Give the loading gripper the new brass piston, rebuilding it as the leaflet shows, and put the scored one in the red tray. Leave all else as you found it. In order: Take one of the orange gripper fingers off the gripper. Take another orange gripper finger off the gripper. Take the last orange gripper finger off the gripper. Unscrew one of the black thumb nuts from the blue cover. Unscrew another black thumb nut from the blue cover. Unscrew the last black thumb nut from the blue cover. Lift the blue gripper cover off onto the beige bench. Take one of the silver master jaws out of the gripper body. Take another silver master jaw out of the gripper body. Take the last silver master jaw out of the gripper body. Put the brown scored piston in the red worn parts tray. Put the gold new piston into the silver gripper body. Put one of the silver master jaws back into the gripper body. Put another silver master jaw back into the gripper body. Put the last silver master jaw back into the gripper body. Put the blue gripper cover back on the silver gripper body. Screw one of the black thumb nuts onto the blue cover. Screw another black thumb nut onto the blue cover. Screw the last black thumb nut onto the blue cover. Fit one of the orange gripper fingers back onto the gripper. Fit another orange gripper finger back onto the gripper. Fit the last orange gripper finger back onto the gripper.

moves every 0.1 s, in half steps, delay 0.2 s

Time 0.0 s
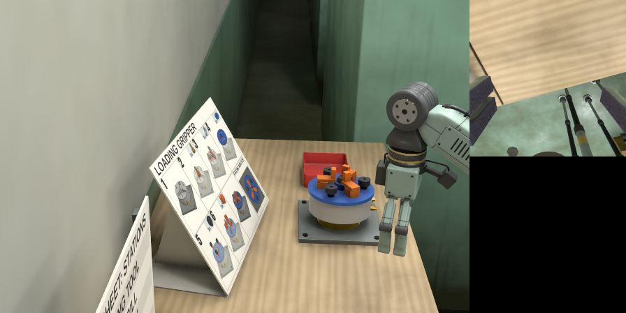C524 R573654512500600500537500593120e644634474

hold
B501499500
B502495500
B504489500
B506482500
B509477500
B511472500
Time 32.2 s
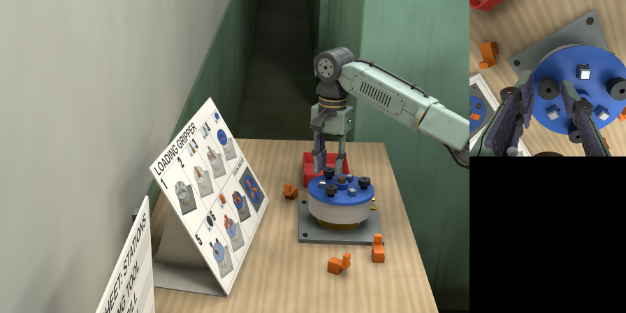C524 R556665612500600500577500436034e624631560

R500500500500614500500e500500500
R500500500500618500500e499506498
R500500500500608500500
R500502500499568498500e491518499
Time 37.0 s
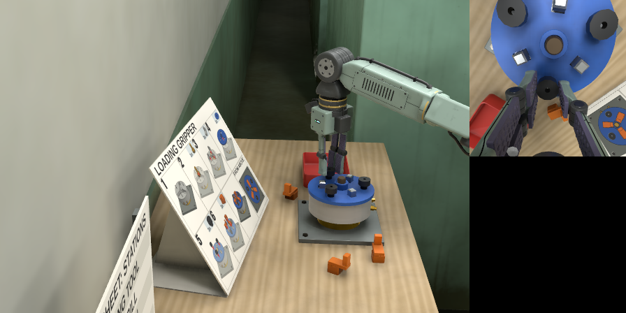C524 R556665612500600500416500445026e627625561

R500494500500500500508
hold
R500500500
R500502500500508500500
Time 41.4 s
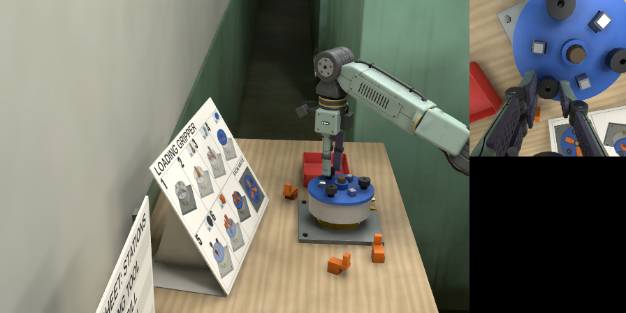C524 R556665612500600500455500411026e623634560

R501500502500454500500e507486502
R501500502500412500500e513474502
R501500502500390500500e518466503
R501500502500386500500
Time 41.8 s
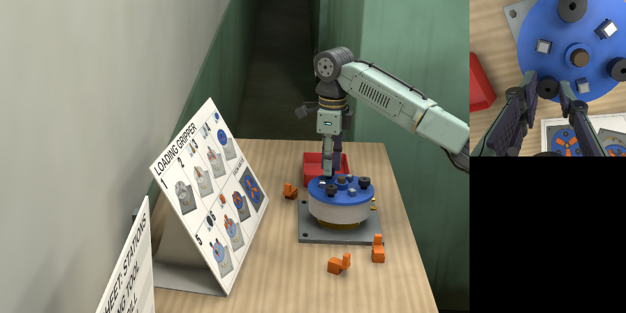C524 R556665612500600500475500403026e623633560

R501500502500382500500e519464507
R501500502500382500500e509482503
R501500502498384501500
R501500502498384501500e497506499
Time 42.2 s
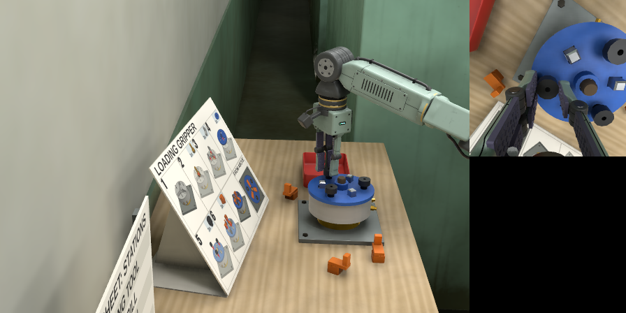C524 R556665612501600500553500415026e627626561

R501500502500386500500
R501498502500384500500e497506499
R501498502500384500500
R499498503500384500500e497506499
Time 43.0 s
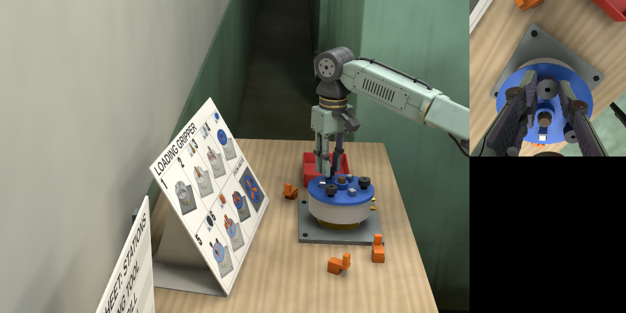C524 R556665612500600501586499550026e627626561

R498498501498386501500
R498498501499384503500e500500500
R498498501499384503500e500500500
R498498501498386501500e498504501
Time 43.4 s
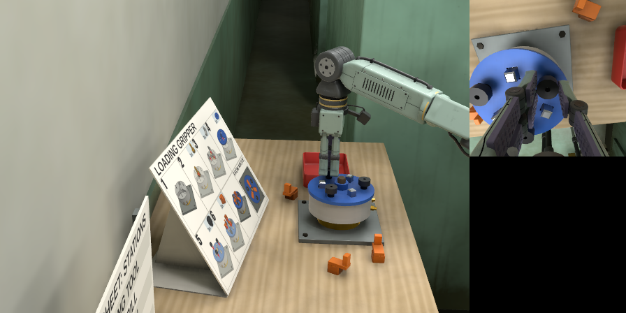C524 R556665612500600500511500599026e627625561

R498498501500382500500e499498503
R500498500498386501500e498502501
R500498500498384501500e498498501
R500496500498384501500e496502501
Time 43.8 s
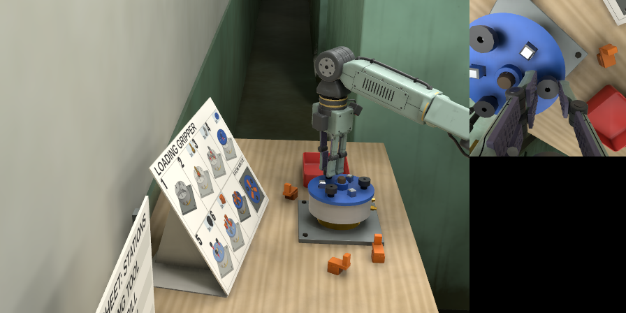C524 R556665612500600500443500582026e627626561

R500496500498384501500e499498503
R500496500500386500500
R500496500500384500500e503488503
R500496500498392501500e501492504
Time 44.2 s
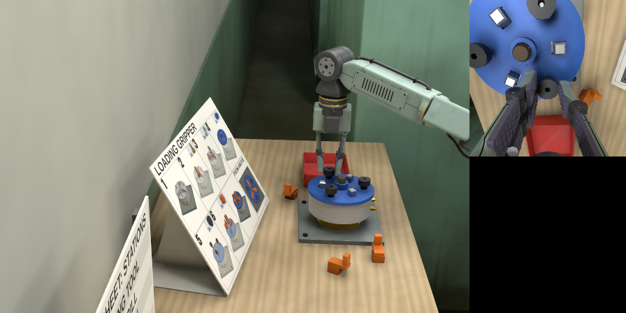C524 R556665612500600500400500504026e627626561

R500496500498428501500
R500496500500472500500
hold
hold
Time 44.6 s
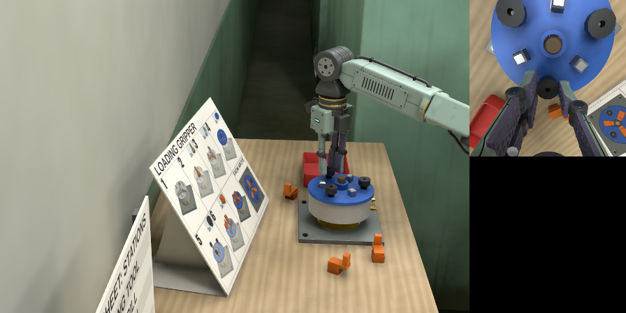C524 R556665612501600500415500447026e627624562

R500496500500500500515
R500496500500500500508
hold
hold
R500502500500524500500
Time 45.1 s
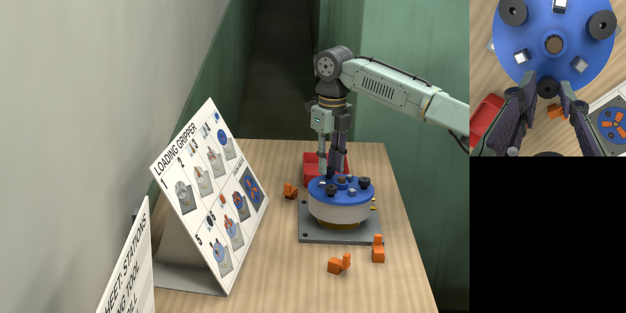C524 R556664612501600500417500445030e627624562

R500502500500568500500
R500502500500602500500e487532492
R501502502500616500500
R501500502500616500500e486530496
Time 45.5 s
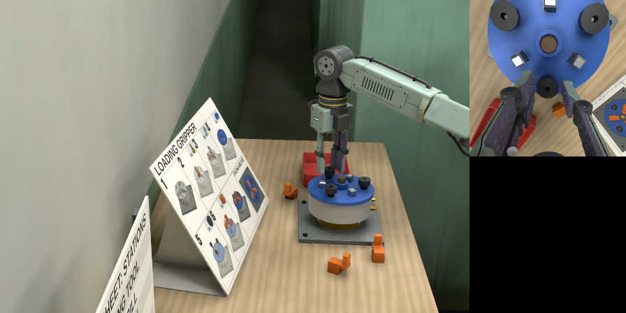C524 R556664612500600500411500455034e626626561

R500500500500616500500e497508499
R500500500499616498500e500502500
R500500500499614498500e503492501
R500502500502614499500e499502498
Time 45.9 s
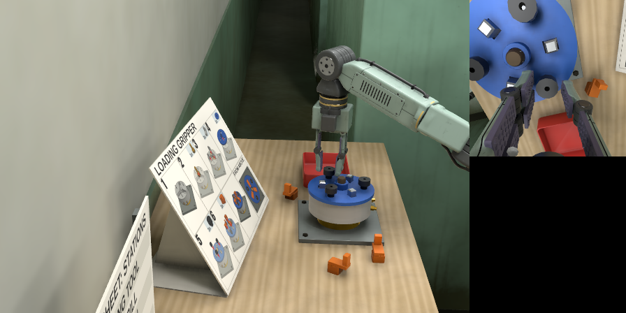C524 R556665612499600500410500543034e624631560

R500500500502614499500e501502497
R500500500500614500500e500500500
R500500500500616500500e498504501
R500500500500614500500e502498499
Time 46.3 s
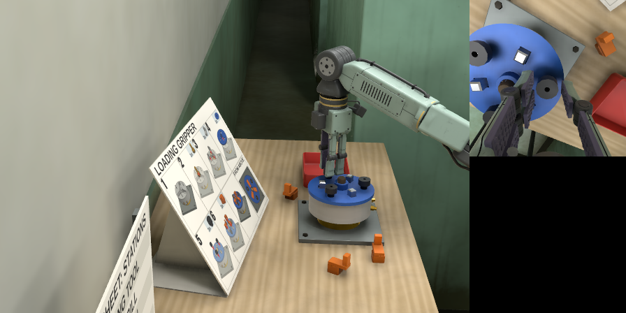C524 R556664612499600500460500592034e624632560

R500502500500616500500e499506498
R500500500500614500500e501496502
R500502500499618498500e498502501
R500498500500616500500e503490501
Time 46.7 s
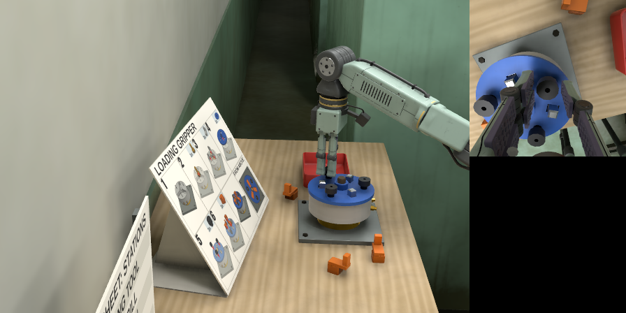C524 R556665612499600501540500592034e624632560

R500500500500614500500e500498500
R502500499500616500500e500500500
R500502500500614500500e500502500
R500500500500614500500e498504501
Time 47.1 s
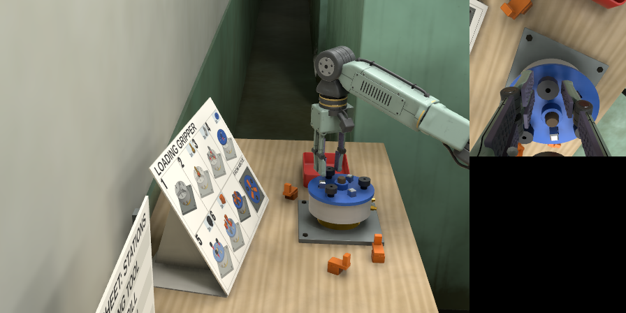C524 R556665612500600501597500522034e625631560

R500500500500614500500e501496502
R500500500499616498500e496502501
R500500500500614500500e501494502
R500502500502614499500e500500500
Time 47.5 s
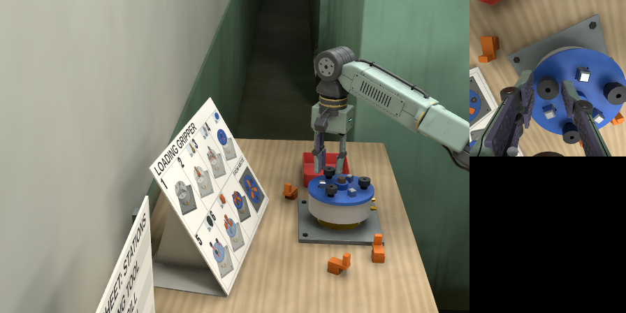C524 R556665612500600500588500452034e624632560

R500500500500616500500e500500500
R500500500500616500500e498500501
R500500500500614500500e496508499
R500500500500588500500
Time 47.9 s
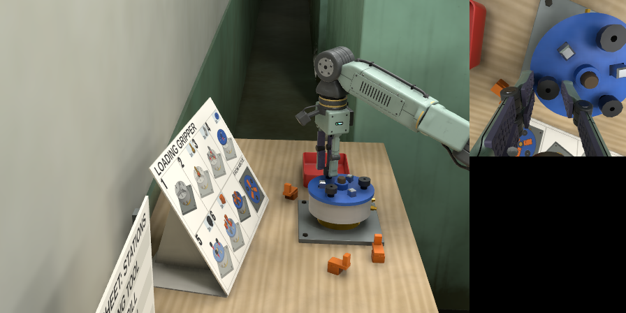C524 R556665612500600500515500401034e624631560

R500500500500548500500
R500500500
hold
R500500500500498500483
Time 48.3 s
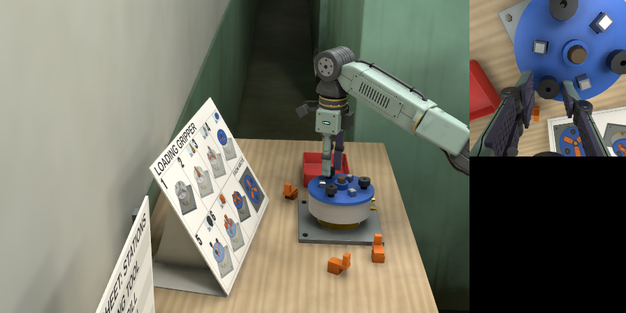C524 R556665612500600500455500410034e623634560

hold
R500500500
hold
hold
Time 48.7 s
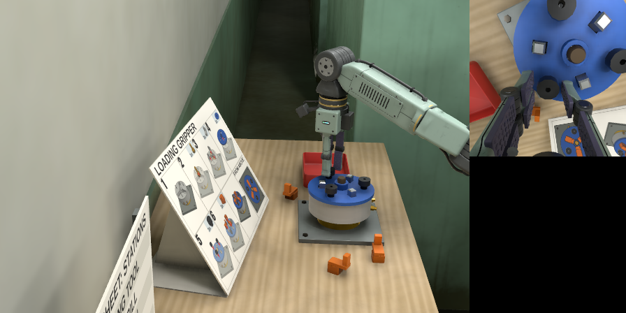C524 R556665612500600500455500410034e623634560

hold
hold
hold
hold
hold
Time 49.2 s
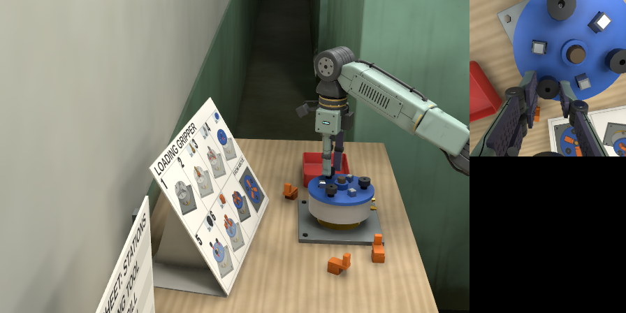C524 R556665612500600500456500410027e623634560

hold
hold
R501500502500476500500e504490501
R501500502500432500500e509476503
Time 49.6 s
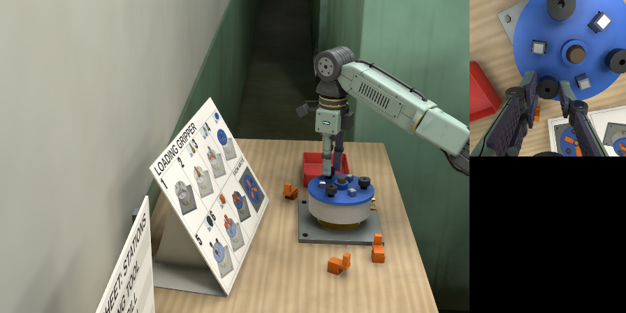C524 R556665612500600500455500410026e623634560

R501500502500398500500e514468504
R500500500500388500500e516466505
R501500502500384500500e519462507
R501500502500386500500e508484504
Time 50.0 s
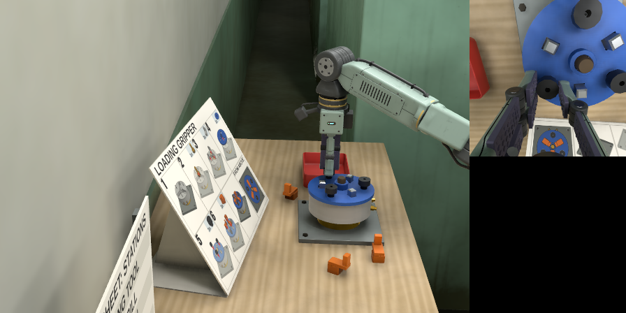C524 R556665612500600500484500401026e625630561

R501500502500384500500
R501498502500382500500e502498499
R501498502500382500500e502498499
R501498502500384500500e500500500
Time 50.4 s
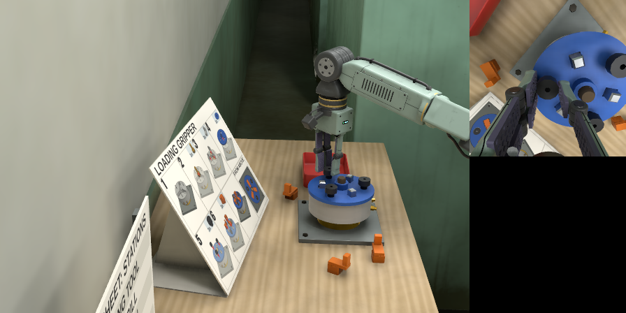C524 R556665612501600500561500421026e627626561

R501498502498386501500e500500500
R499498503498386501500e500500500
R499498503500384500500e498502501
R499498503501386502500e499504498
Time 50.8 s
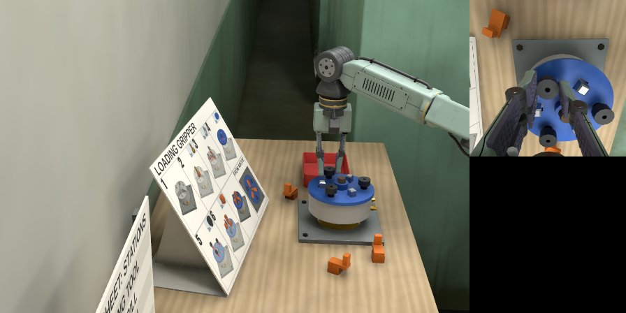C524 R556665612500600501600500491026e627625561

R499498503501384502500e499502498
R498498501500382500500e500500500
R498498501498382501500e500500500
R498498501499386503500e500500500
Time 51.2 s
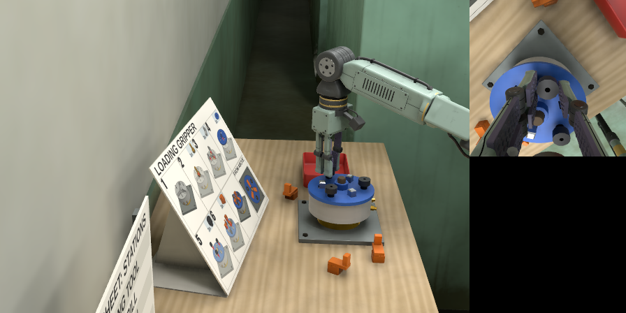C524 R556665612500600501567500574026e627626561

R498498501499384503500e500500500
R498498501499384503500
R500496500498384501500e499498503
R500496500498382501500
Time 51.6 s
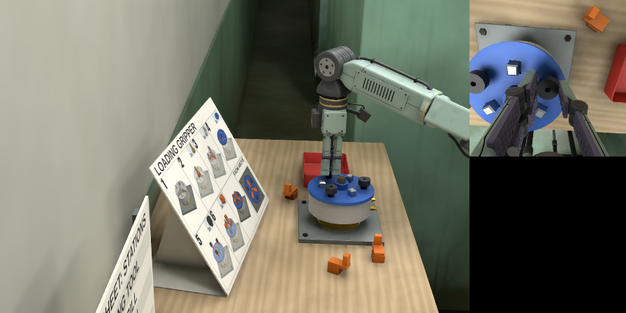C524 R556665612500600500491500600026e627626561

R500496500498382501500e496502501
R500496500498384501500
R500496500498386501500e494504502
R500496500498384501500
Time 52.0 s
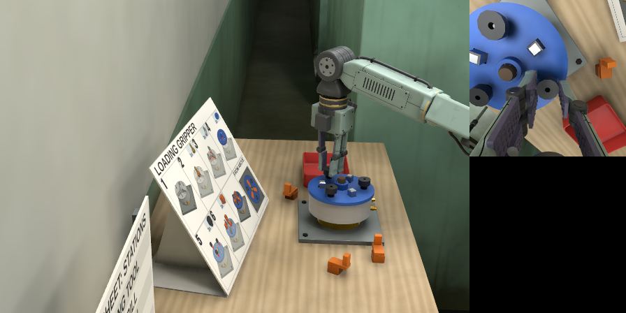C524 R556665612500600500420500560026e627625561

R500496500500384500500e499498503
R500496500500384500500e501496502
R500496500500410500500e496504499
R500496500500452500500
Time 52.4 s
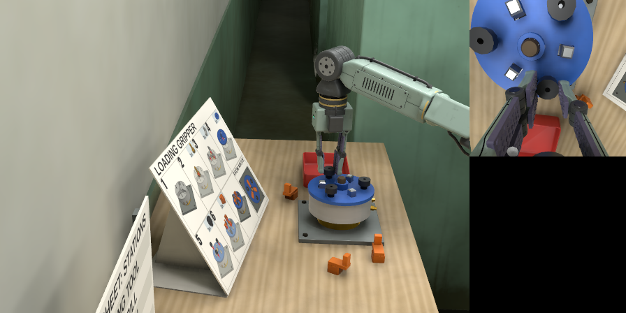C524 R556665612500600499400500493026e627625562

hold
hold
hold
R501496502500500500515
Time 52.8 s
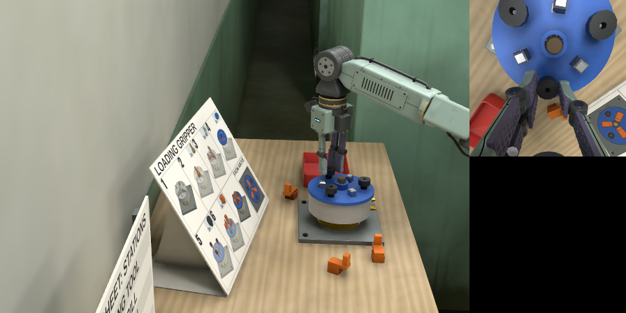C524 R556665612500600500417500445026e627625561

R501496502500500500508
hold
hold
R499502498500524500500
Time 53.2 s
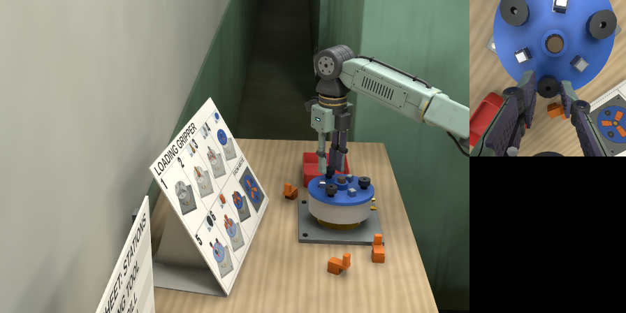C524 R556664612500600500417500445030e627625562

R499502498500568500500
R500500500500602500500
R500500500500612500500e486530496
R500500500500618500500e497508499
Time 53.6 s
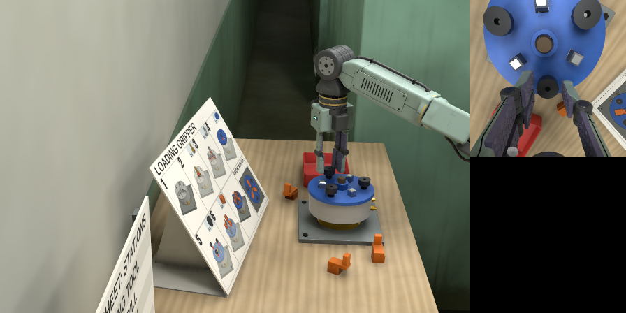C524 R556664612500600500407500464034e626628561

R500502500500618500500e498502501
R500502500500616500500e503494501
R500502500499614498500e500500500
R500500500499614498500e500500500
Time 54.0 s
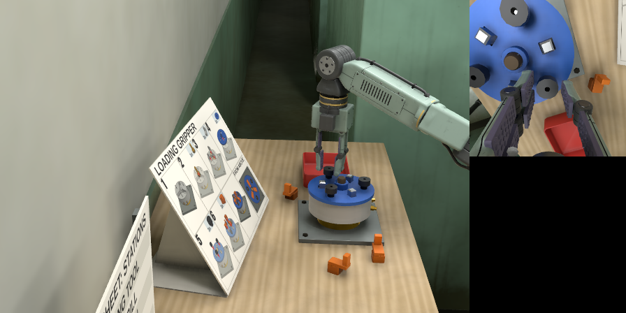C524 R556664612499600500410500543034e624631560

R501500502502614499500e500500500
R500500500502614499500e499506498
R502500499500614500500e502498499
R500500500500616500500e496502501
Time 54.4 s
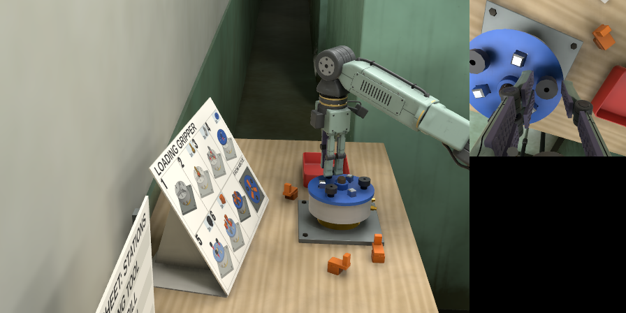C524 R556664612499600500480499598034e624631560

R500500500500614500500e501496502
R500500500500616500500e498502501
R500500500500616500500e500500500
R500500500500614500500e498500501
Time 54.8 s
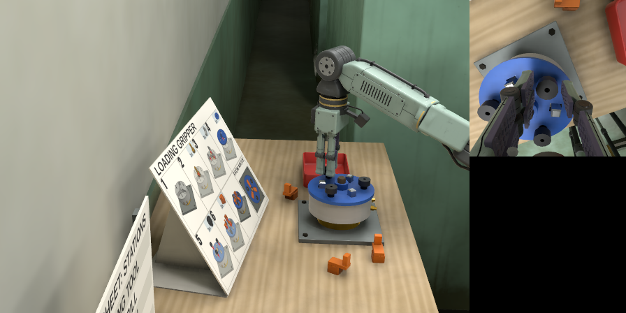C524 R556664612500600501550500587034e624632560

R500502500500616500500e501494502
R500500500500616500500e503494501
R500500500500616500500e496504501
R500500500500614500500e502498499
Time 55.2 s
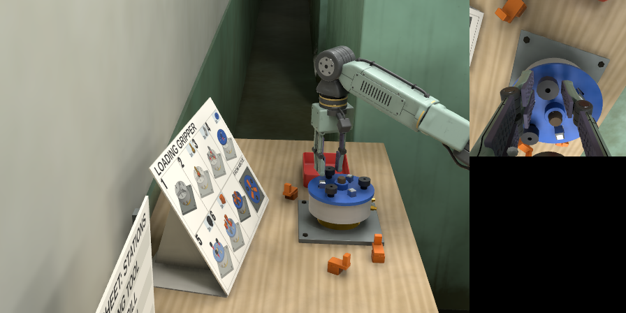C524 R556665612500600501599500512034e624631560

R500500500500614500500e496502501
R500500500500614500500e501494502
R500502500499616498500e498502501
R499500498499614498500e498500501
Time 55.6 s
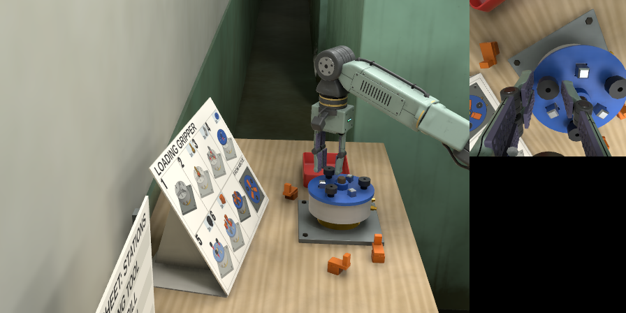C524 R556664612500600500577500436034e624631560

R500500500500616500500e500500500
R500500500502614499500e497508499
R500500500502618499500
R500500500500590500500e487524500
